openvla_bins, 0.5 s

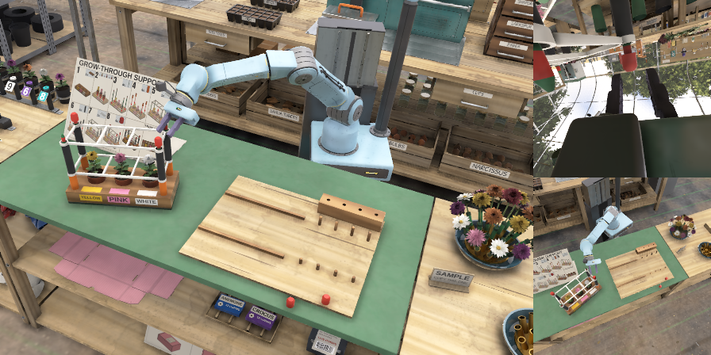R -307 -143 1416, -50 81 -30, 84 37 -39, 30. Base. Camera 1064, 5 -78 -63

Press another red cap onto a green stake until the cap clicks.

189 148 123 131 119 118 137 128 128 128
